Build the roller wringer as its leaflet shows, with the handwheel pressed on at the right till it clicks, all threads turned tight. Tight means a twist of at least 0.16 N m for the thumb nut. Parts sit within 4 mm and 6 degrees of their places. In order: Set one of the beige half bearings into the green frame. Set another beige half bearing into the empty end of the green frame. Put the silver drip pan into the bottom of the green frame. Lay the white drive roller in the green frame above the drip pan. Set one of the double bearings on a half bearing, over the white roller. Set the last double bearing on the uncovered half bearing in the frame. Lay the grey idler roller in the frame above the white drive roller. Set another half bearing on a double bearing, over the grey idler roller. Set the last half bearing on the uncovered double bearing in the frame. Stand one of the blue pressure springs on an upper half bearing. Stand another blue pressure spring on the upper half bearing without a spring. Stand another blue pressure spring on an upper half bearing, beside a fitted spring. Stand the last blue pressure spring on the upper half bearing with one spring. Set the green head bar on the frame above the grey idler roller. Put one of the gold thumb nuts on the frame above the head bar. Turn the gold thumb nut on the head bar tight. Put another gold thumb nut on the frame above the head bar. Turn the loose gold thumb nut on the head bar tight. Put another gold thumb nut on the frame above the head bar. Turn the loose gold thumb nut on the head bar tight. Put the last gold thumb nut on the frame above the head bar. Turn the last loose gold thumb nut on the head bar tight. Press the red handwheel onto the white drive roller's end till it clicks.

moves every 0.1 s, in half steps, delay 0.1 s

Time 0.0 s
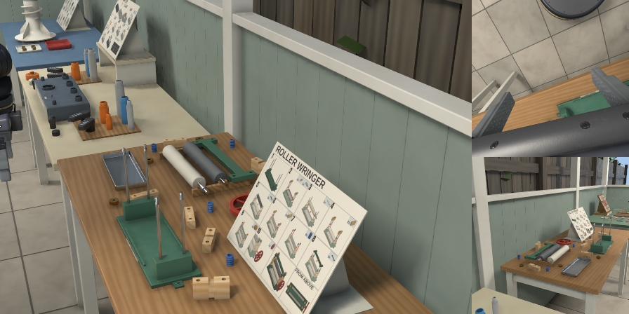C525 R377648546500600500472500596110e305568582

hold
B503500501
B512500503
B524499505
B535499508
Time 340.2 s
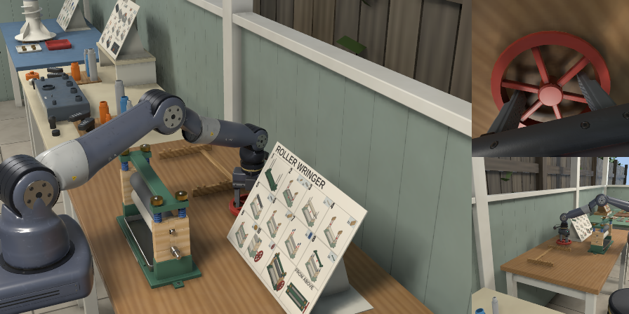C525 R512731649500600500599500486074e455636599

hold
hold
R499498498500500500460
R499498498500500500460
R497498499500500500460
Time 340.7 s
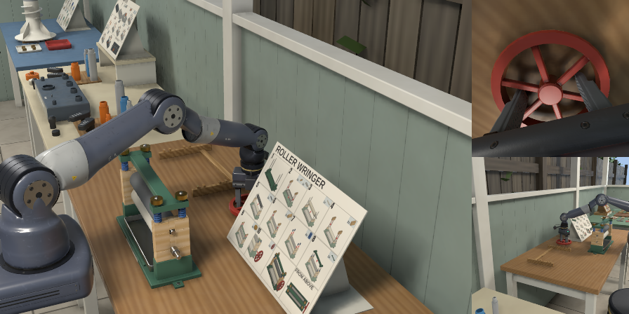C525 R512731649500600500599500486059e455636599

R497498499500500500460
R499498496500500500460
R499498496500500500460
R499498496500500500460
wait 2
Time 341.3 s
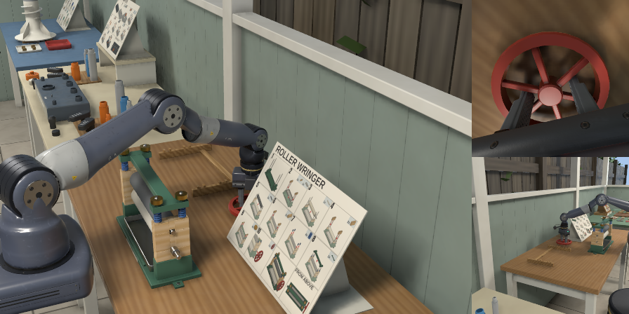C525 R512731649500600500599500486050e455636599

R499498498
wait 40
R499488498
R499472498
R499446496504498499500
R498422494506498498500
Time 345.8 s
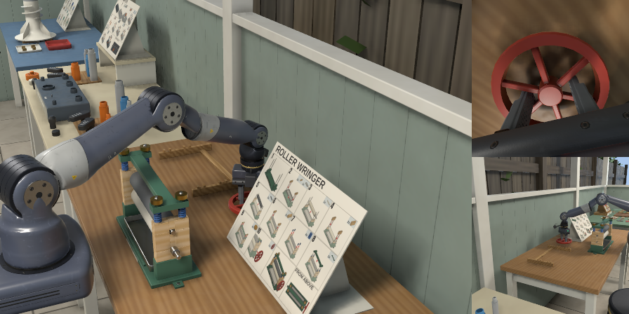C525 R511726649500600501599500487050e454631598

R498402490512496498500
R494388485518494497500
R491382482521492498500
R492380479523492499500
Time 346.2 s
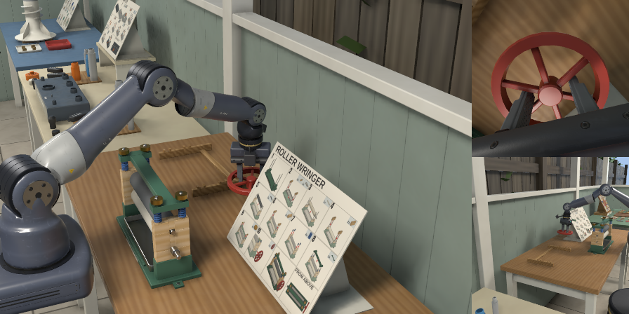C525 R510703647502599513600499491050e449611590

R491380478525492499500
R491380476525492499500
R486384469526492501500
R483388457528490500500
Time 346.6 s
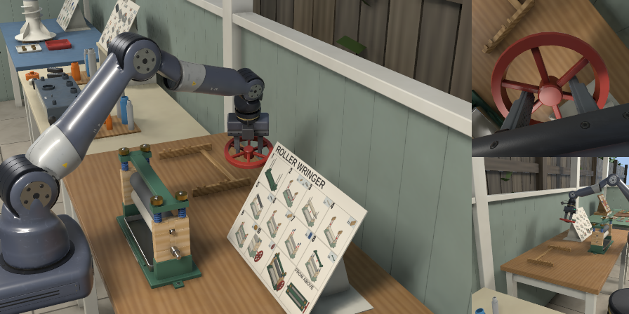C525 R508677641501595532600500497049e442593578

R477400442528490500500
R469412426530490501500
R464430413531490503500
R462448403529490504500
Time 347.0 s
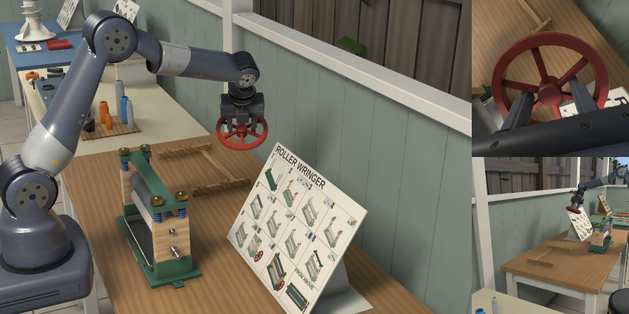C525 R501658626498585553600499505049e432579561

R459466396527490502500
R455480391525490503500
R456490393523490504500
R456494388524490506500
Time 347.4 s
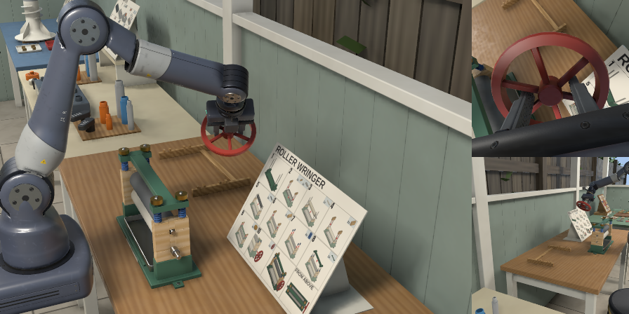C525 R492653604493572569599499512049e424573548

R456496388524490506500
R455498391524490506500
R456504393524490506500
R456514393526490507500
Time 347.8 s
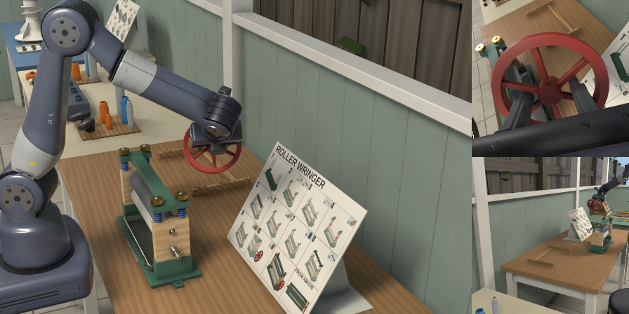C525 R483653580486558580598499519049e422572538

R456530397529490508500
R458548403529488508500
R463566416530488510500
R469582431528488511500
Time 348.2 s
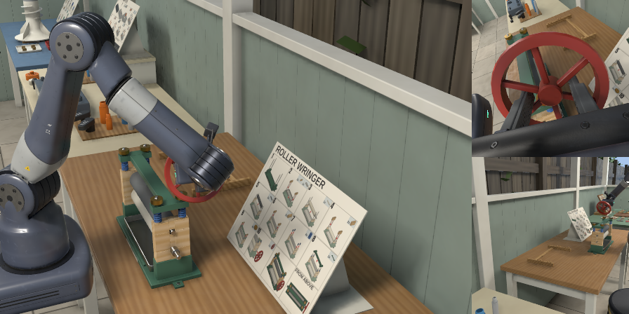C525 R474663559477538589597499526049e434579525

R472596444527488509500
R477604457525488510500
R481608467523490510500
R483610472523490510500
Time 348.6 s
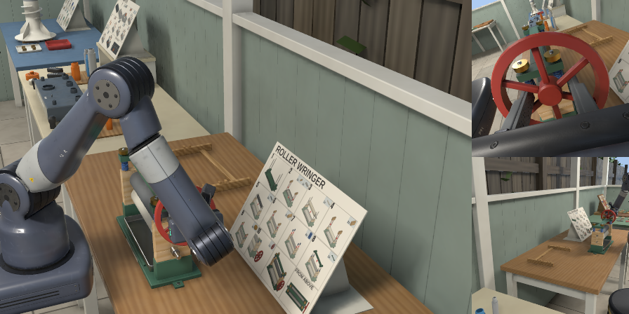C525 R470685549468518593594499533049e453600511

R484602476521492509500
R488592479518492508500
R490572485515494505500
R492548490510496503500
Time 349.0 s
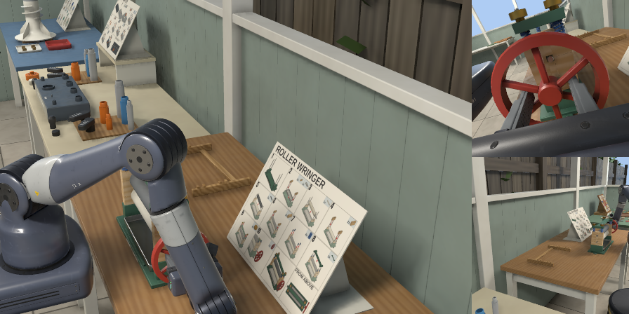C525 R468705544462502592592500538049e465625502

R494526496505498502500
hold
hold
hold
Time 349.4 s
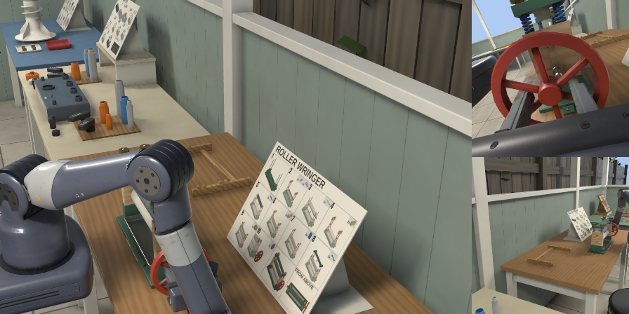C525 R467708543461500592592500539049e466630502

hold
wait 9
R499502515
R501504530
R499504537
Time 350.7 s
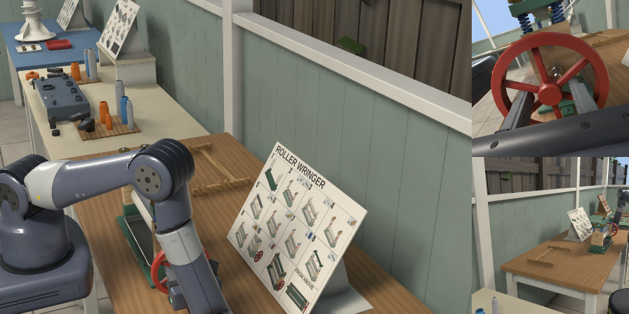C525 R468709546461500592592500539049e467630504

R496504534
R495502526
R494498517
R494498511
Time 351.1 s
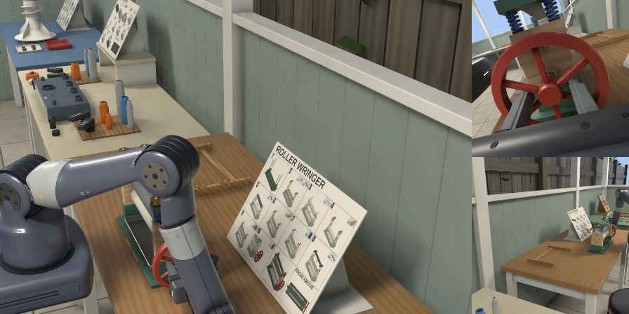C525 R467710552461500592592500539049e468630507

R494498511
R494498511
R492498514
R492498514
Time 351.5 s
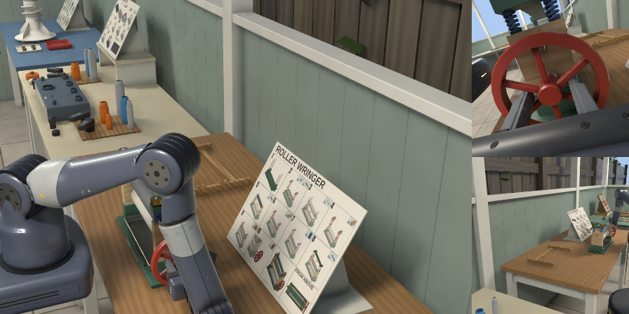C525 R466710555461500592592500539049e469629509

R492498514
R492498514
R492498514
R492498514
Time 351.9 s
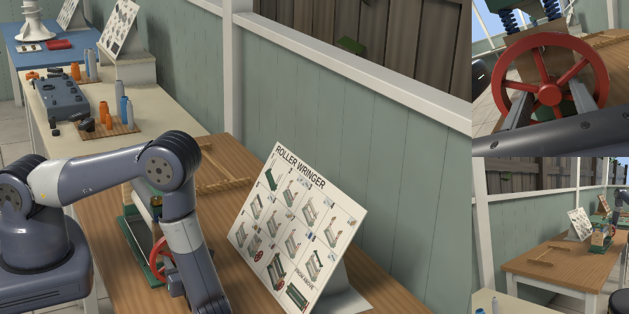C525 R465710558461500592592500539049e469629510

R492498514
R492498512
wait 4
R496498506
R497498499
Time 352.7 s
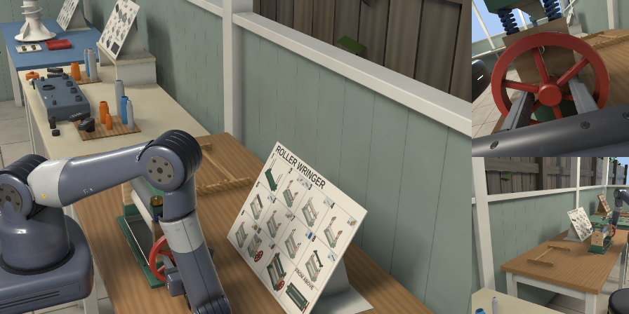C525 R465710558461500592592500539049e469628511

R500498496
R502498493
R503498490
R504498488
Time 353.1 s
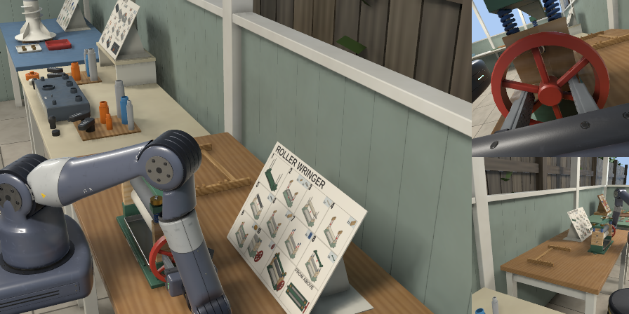C525 R465710558461500592592500539049e469629510

hold
hold
hold
hold
R500498494500500500521
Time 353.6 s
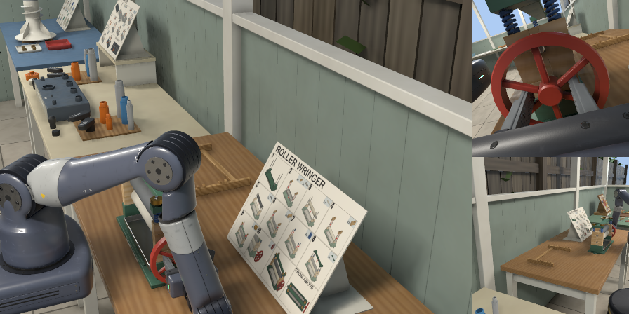C525 R465710557461500592592500539049e469629510

hold
hold
R500500500
hold
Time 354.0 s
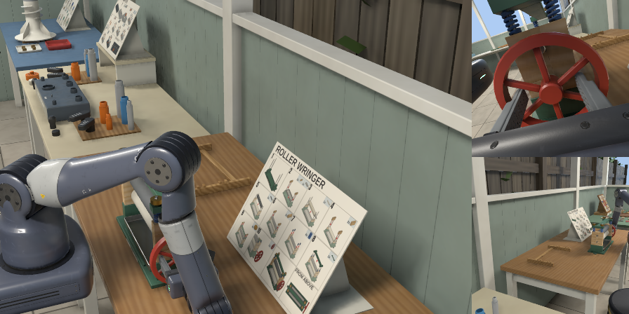C525 R465710556461500592592500539070e469629509

hold
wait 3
R499500503
hold
hold
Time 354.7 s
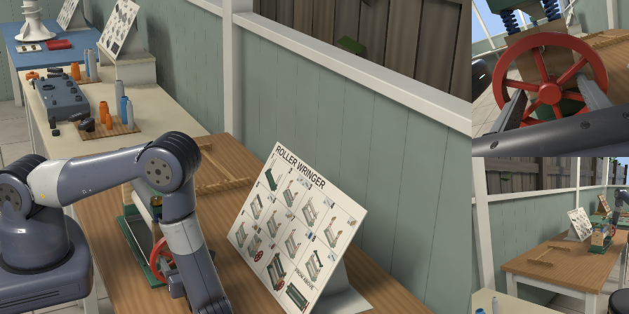C525 R465710556461500592592500539070e469629510

R499498498
R503498486
R511500472
R519498456
R522490446
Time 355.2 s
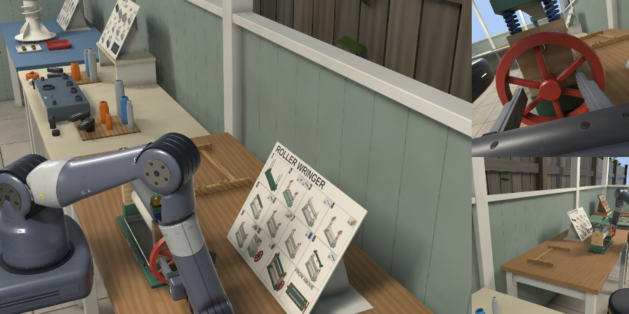C525 R467710552461500592592500539070e468630506

R520472447
R518456459
R513456472
R505466485
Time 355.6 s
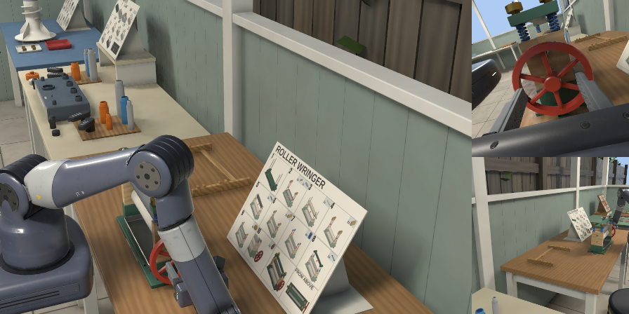C525 R472703541461500592592500539070e465626502

R500482496
hold
hold
hold
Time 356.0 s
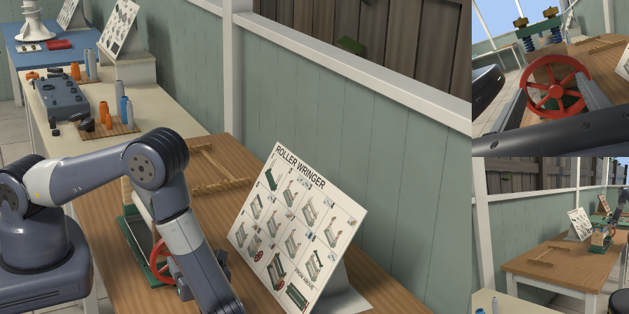C525 R472700540461500592592500539070e464624502

hold
hold
hold
hold
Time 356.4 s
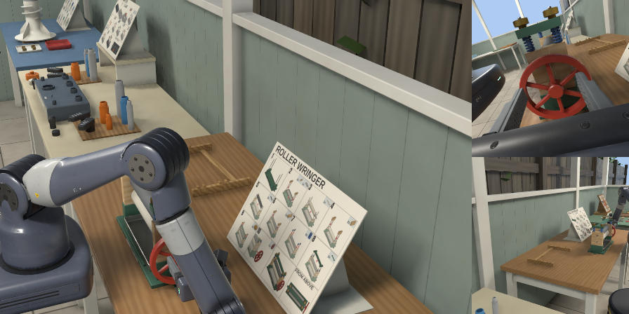C525 R472700540461500592592500539070e464624502

hold
hold
hold
hold
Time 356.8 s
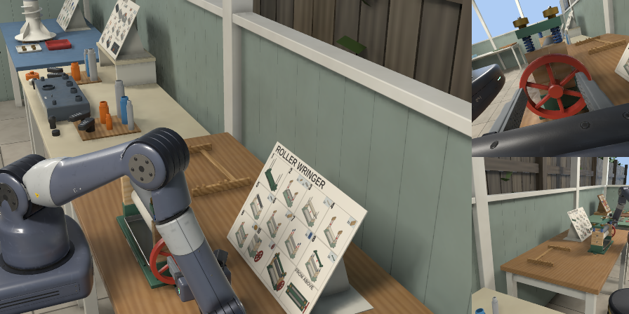C525 R472700540461500592592500539070e464624502

done
